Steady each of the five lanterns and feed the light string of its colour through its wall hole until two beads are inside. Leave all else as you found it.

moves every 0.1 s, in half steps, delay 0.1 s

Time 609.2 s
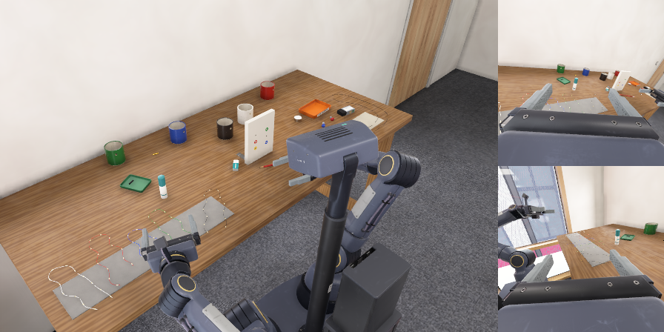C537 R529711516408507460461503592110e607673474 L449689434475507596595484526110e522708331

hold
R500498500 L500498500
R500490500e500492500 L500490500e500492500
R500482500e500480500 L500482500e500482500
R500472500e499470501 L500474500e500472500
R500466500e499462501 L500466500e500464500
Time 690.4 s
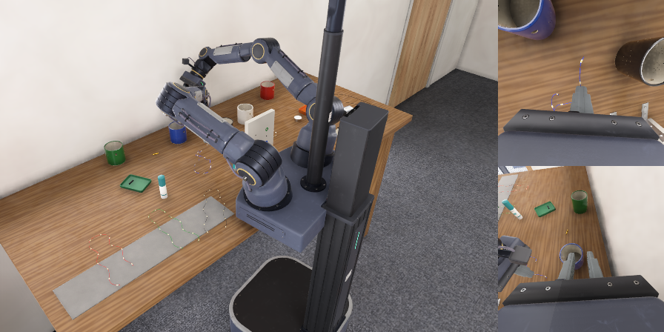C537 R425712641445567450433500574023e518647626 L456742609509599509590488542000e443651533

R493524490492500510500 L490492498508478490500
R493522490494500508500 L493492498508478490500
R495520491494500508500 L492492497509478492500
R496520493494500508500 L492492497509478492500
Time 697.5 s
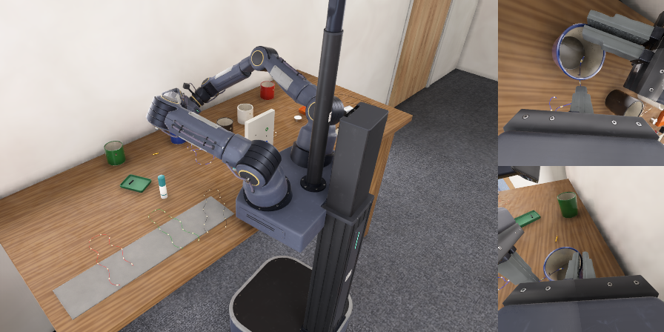C537 R417733633428553455447500585006e517657630 L438739619518592534560462570000e435658525

L481496506501506504526
L489498502501504504500
hold
hold
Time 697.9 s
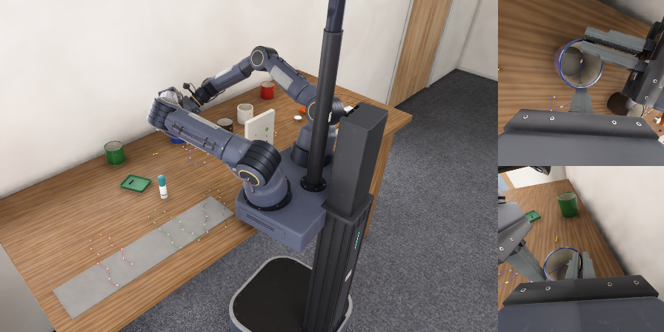C537 R417733633428553455447500585006e517657630 L434738620517592534564463568000e435660526

hold
hold
hold
L504498496501510499500
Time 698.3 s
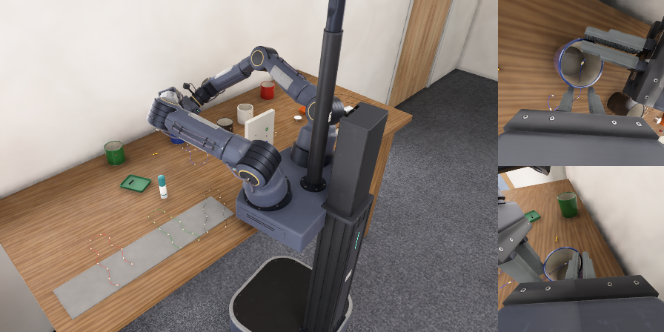C537 R417733633428553455447500585006e517657630 L434738620517592534564463568026e435660526

L509500492501520499500
L512502486500528500500
L513502485501530501500
L512502486501528501500
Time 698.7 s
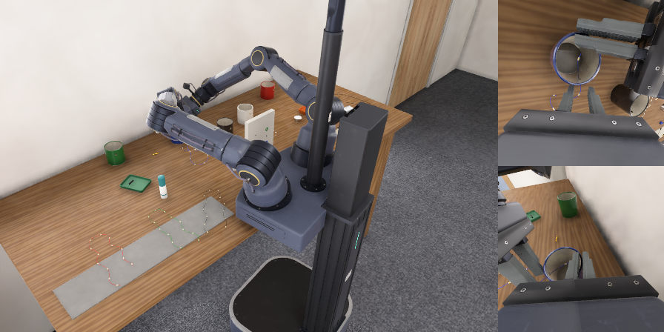C537 R417733633428553455447500585006e517657630 L436739618523592532573462557026e435662525

L512502489500524500500
L507500493500516500500
hold
hold
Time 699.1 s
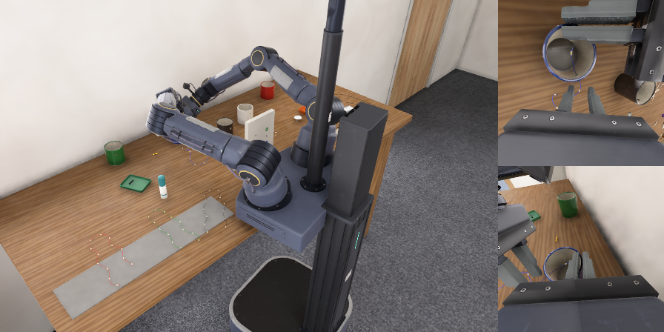C537 R417733633428553455447500585006e517657630 L437739617527592529581462545026e434664525

L504504496
L507510496
L509514495
L509512495
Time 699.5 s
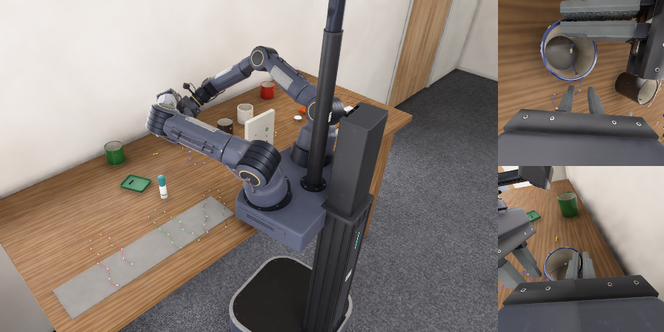C537 R417733633428553455447500585006e517657630 L438741616527592529581462545026e434665525

hold
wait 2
L501498499500500500474
hold
hold
